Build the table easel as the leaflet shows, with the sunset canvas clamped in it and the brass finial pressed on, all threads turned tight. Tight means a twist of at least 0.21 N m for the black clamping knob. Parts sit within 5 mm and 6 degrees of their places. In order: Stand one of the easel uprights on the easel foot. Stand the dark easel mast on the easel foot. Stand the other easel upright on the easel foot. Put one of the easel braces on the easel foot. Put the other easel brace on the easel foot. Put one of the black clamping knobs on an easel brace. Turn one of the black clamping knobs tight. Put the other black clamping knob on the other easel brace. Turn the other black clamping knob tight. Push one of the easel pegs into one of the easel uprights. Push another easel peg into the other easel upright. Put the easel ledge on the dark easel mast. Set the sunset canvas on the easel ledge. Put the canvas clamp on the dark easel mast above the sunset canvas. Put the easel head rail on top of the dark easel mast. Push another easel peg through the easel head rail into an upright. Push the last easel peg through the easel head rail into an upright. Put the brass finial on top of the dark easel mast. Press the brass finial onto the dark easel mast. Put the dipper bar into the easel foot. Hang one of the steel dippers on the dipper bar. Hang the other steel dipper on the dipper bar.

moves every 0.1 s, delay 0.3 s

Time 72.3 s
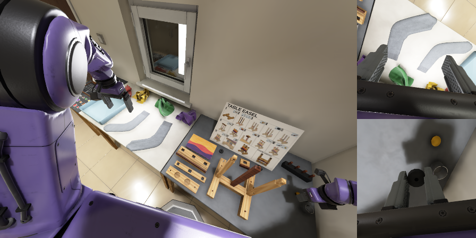C550 R650673274509600503599491505029e622543242 L433600347500600500403500523094e464512276

R446493552497459499500e481499530
R441496547497460500500e481500529
R437500540497460500500e479502530
R433502535497461501500e479504529
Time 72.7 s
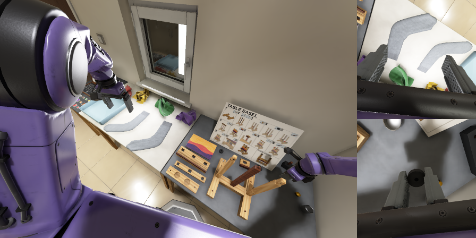C550 R632668299510599505578489561029e615542254 L433600347500600500403500523094e464512276

R430505528496461502500
R428506522496462502500
R427508515496463503500
R426509510496465503500e475509525
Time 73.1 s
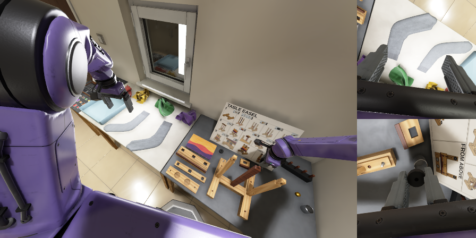C550 R611669311508600505543492590029e607543265 L433600347500600500403500523094e464512276

R432510505497468503500e474510524
R440512500497473503500e477511521
R459516498498482503500e485515516
R479521498499491502500e491518513
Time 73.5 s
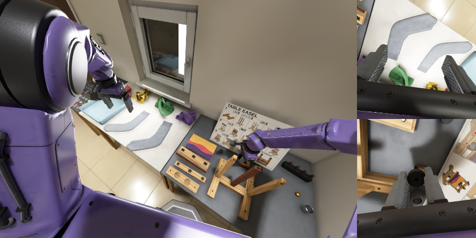C550 R583672317503600502498498600029e597546275 L433600347500600500403500523094e464512276

R494518499500497501500e496514508
R500510500e498507504
hold
R501500500500500500500
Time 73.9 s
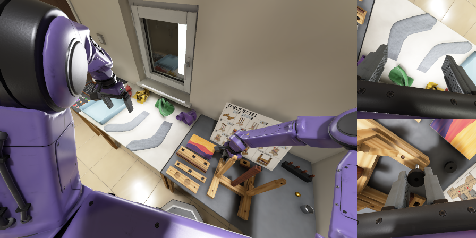C550 R570678317500600500476500597029e593552280 L433600347500600500403500523094e464512276

R500499500
hold
hold
hold
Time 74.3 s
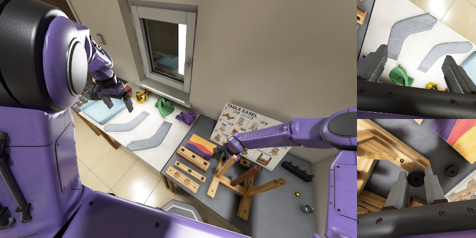C550 R570680317500600500476500597029e593552280 L433600347500600500403500523094e464512276

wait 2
R500500500
R500501500
R500502501500500501500
R500503501
R500504500
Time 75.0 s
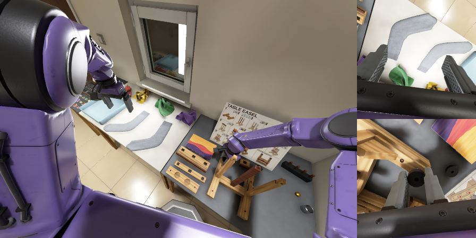C550 R570679317500600500476500597029e593553280 L433600347500600500403500523094e464512276

R500505500
R500506500
R500507500
R500507500
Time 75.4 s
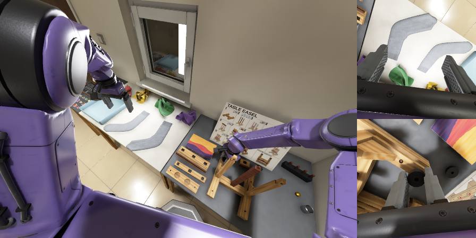C550 R569681317499600500476500597029e593554281 L433600347500600500403500523094e464512276

R501506500
R500505499
R500503499
R500500500
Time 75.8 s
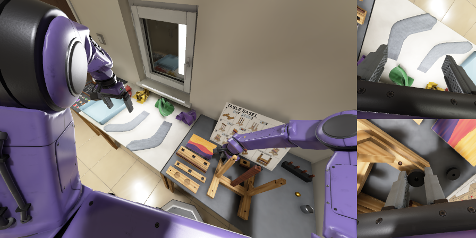C550 R570683317499600500476500597029e593556282 L433600347500600500403500523094e464512276

hold
hold
hold
hold
hold
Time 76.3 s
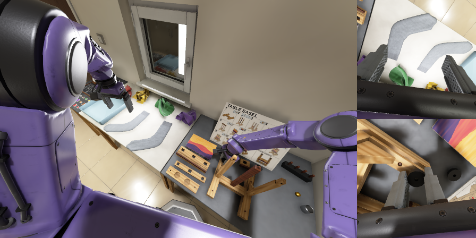C550 R570684317499600500476500597029e593556282 L433600347500600500403500523094e464512276

hold
R500500500500525500500
R500500500499550500500
R500500500499566500500e484492505
R500500500499568500500
R500500500498568500500
R500500499498568500500
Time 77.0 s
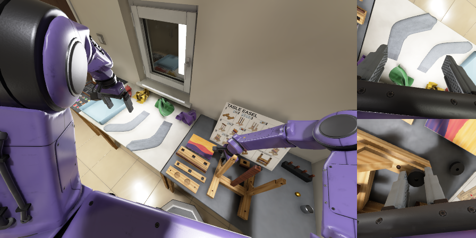C550 R570684317499600500514500599029e590555283 L433600347500600500403500523094e464512276

R500500499498568500500e480494505
R500500499499569500500
R500500500499569500500
R500500500499569500500e493499502
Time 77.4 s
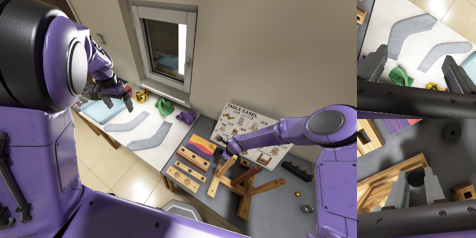C550 R570684317499600500585501553029e584553285 L433600347500600500403500523094e464512276

R500500500499568500500e499499500
R500500500499564500500e502501500
R500500500499544500500
R500500500499521500500
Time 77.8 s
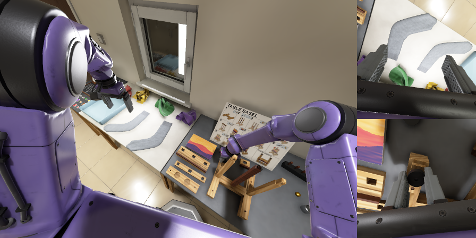C550 R570684317499600500594501467029e579552286 L433600347500600500403500523094e464512276

hold
hold
R500500499499521500500e502500499
R500500499499543500500e502500499
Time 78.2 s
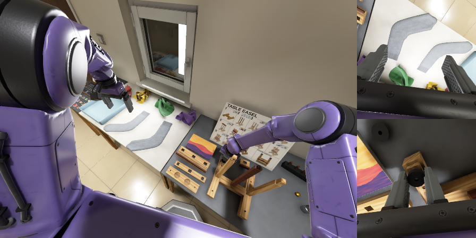C550 R570684317499600500567501426029e579552286 L433600347500600500403500523094e464512276

R500500499499557500500e501500500
R500500499499556500500e500500500
R500500499499538500500
R500500499499518500500
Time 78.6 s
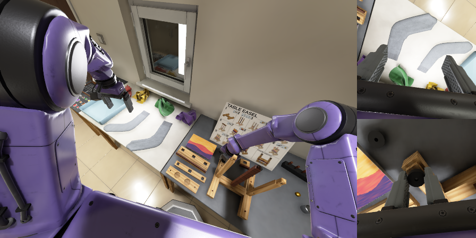C550 R570684317499600500539501408029e579551285 L433600347500600500403500523094e464512276

hold
hold
R500500499498500500500
hold
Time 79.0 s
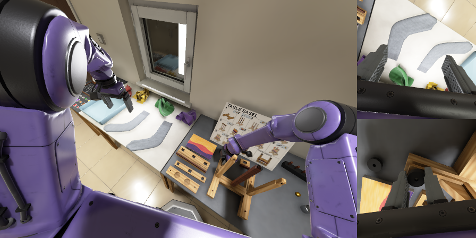C550 R570684317499600501497501400029e579551286 L433600347500600500403500523094e464512276

hold
hold
hold
hold
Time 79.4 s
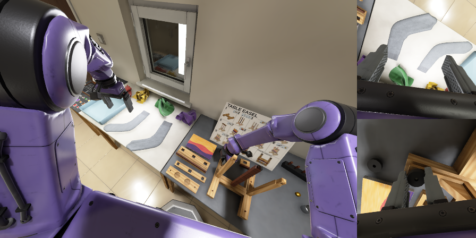C550 R570684317499600500497500400029e579551285 L433600347500600500403500523094e464512276

hold
R500500498
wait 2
R500500498499520500500e502500500
R499500498499539500500e502500500
R499500498498552500500
R499500498498551500500
R499500498498535500500
R499500498499517500500
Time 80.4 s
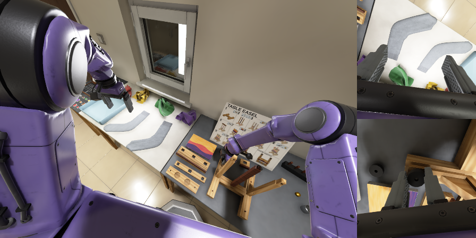C550 R570684317499600500467500406029e578552286 L433600347500600500403500523094e464512276

hold
hold
hold
R500500499499500500500
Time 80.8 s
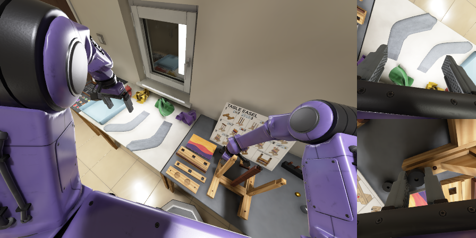C550 R570684317499600500433500425029e576551286 L433600347500600500403500523094e464512276

hold
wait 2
R500500500
hold
hold
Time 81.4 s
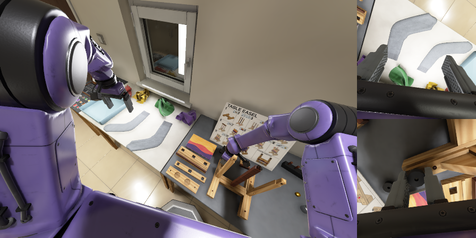C550 R570684317500600500433499426029e576551286 L433600347500600500403500523094e464512276

hold
R500500499500477501510e513501497
R499500498501453501500
R499500498501437501500
R500500499501434500500
R500500500501434500500
R500500500501434500500
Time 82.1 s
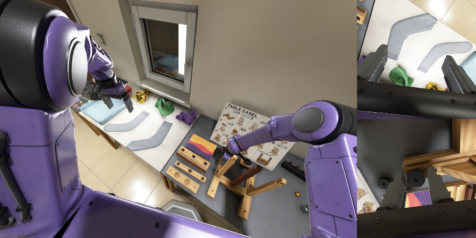C550 R570684317499600500464500407039e581552285 L433600347500600500403500523094e464512276

R500500500500435500500
R500500500500435500500
R500500501501434500500e512505496
R500500500501434500500
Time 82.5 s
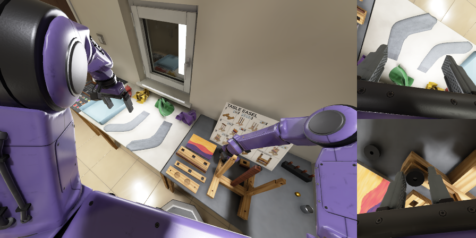C550 R570684317499600500547501412039e589555283 L433600347500600500403500523094e464512276

R500500500501434500500
R500500500501434500500
R500500500501434500500e508505497
R500500500501434500500
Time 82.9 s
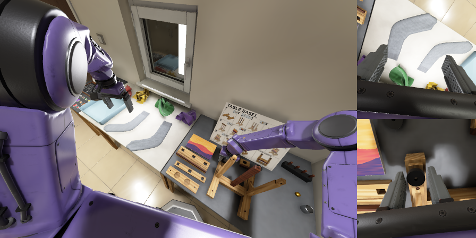C550 R570684317499600500599501487039e594557281 L433600347500600500403500523094e464512276

R500500499500434500500
R500500500500434500500
R500500500500434500500e505504498
R500500500501434500500
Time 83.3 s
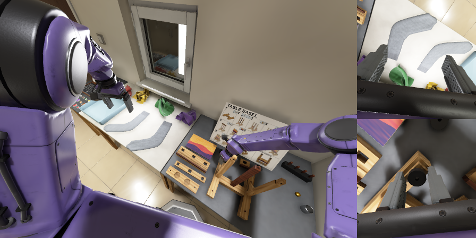C550 R570684317499600500582500558039e597559280 L433600347500600500403500523094e464512276

R500499500501435500500
R500499500500435500500
R500500500500434500500e503503499
R500501500500437500500
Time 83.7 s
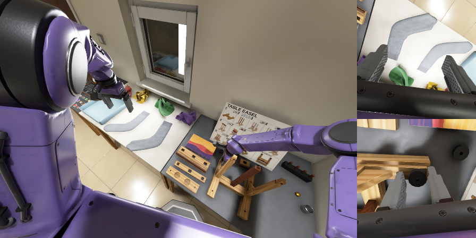C550 R570684317499600500510500599039e599560279 L433600347500600500403500523094e464512276

R500500500500457500500
R500500500500480500500
hold
hold
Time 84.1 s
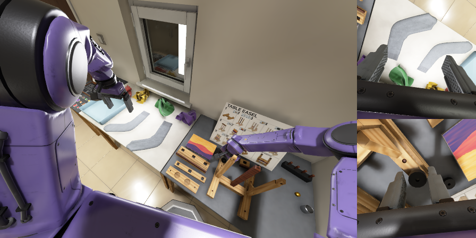C550 R570685317499600500435500576039e601561279 L433600347500600500403500523094e464512276

hold
hold
hold
R500499501
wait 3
R500500500500525500461
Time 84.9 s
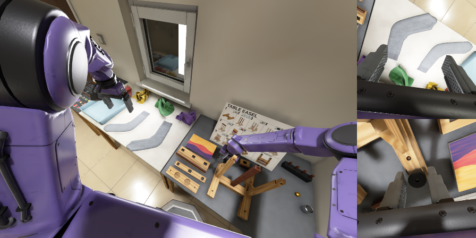C550 R570684317499600500428500570039e601561279 L433600347500600500403500523094e464512276

R500500500500550500500e497497501
R500500500500566500500
R500500500499569500500
R500500500499569500500e496497502
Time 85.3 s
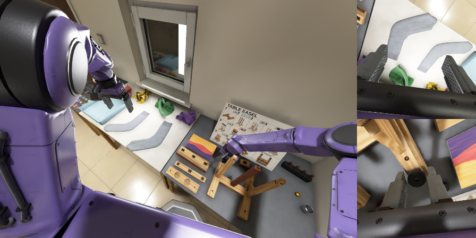C550 R570684317499600500450500587029e600561279 L433600347500600500403500523094e464512276

R500500500499569500500
R500500500499569500500e492495504
R500500500499570500500
R500500499499570500500
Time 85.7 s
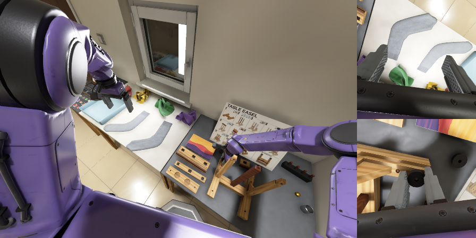C550 R570684317499600500535500594028e599560279 L433600347500600500403500523094e464512276

R500500499499570500500
R500500499499570500500e490495504
R500500499499569500500
R500500499499569501500e487494505
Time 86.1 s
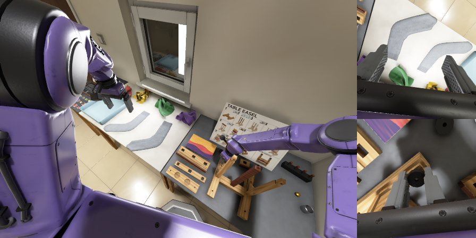C550 R570684317499600500595500531028e596558281 L433601347500600500403500523094e464512276

R499500499499569501500
R499500499499570501500
R499500499499570500500
R499500499499569500500
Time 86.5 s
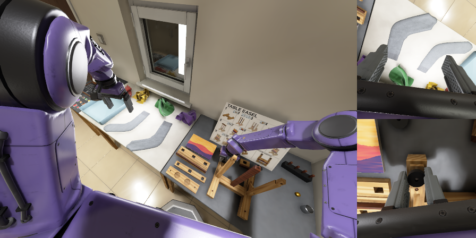C550 R570684317499600500584501445028e591556282 L433600347500600500403500523094e464512276

R499500499499569500500e481494505
R499500500499569500500
R499500500499570500500
R499500500499569500500
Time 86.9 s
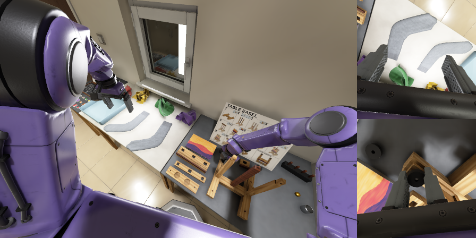C550 R570684317499600500510500400028e585554284 L433600347500600500403500523094e464512276

R499500500499565500500
R499500500499544500500
R499500500499521501500
hold
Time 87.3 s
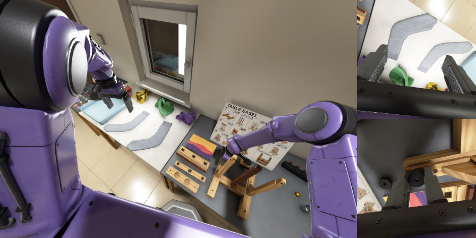C550 R570684317500600501429500429028e578552286 L433600347500600500403500523094e464512276

hold
hold
R499500500500475500511
R499500501500451500500e513503498
